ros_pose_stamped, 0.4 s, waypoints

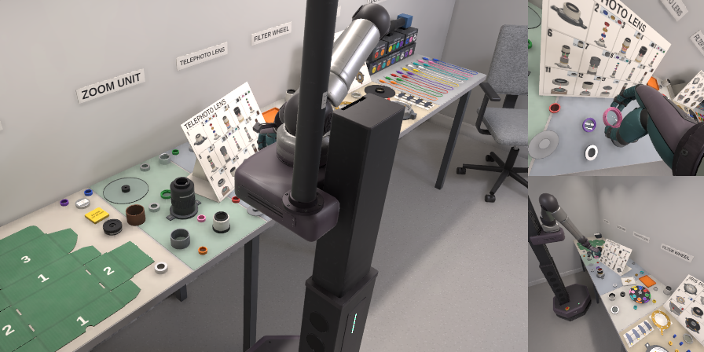R 395 -239 162, 0 0 -100, 94 -34 0, 37, tips 16 21 124, 24 73 125, 6 73 125, -10 43 56, -22 42 51. Base. Camera -551 819 1056, 55 -61 -57, -73 -69 3
pose: {position: {x: 0.3946, y: -0.2386, z: 0.1615}, orientation: {x: -0.818, y: -0.575, z: -0.001, w: 0.000}}
gripper: {position: 0.0372}
thumb: {thumb_x: 0.0160, thumb_y: 0.0206, thumb_z: 0.1242}
index: {index_x: 0.0239, index_y: 0.0726, index_z: 0.1252}
middle: {middle_x: 0.0060, middle_y: 0.0731, middle_z: 0.1252}
ring: {ring_x: -0.0099, ring_y: 0.0429, ring_z: 0.0560}
little: {little_x: -0.0219, little_y: 0.0420, little_z: 0.0509}
base: {forward: 0.0000, left: 0.0000, turn_left: 0.000}

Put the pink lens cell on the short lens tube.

pose: {position: {x: 0.3947, y: -0.2389, z: 0.1615}, orientation: {x: -0.818, y: -0.575, z: -0.001, w: 0.000}}
gripper: {position: 0.0227}
thumb: {thumb_x: 0.0160, thumb_y: 0.0346, thumb_z: 0.1212}
index: {index_x: 0.0226, index_y: 0.0657, index_z: 0.1240}
middle: {middle_x: 0.0059, middle_y: 0.0656, middle_z: 0.1232}
ring: {ring_x: -0.0100, ring_y: 0.0432, ring_z: 0.0558}
little: {little_x: -0.0214, little_y: 0.0417, little_z: 0.0509}
base: {forward: -0.0122, left: -0.0932, turn_left: -0.002}
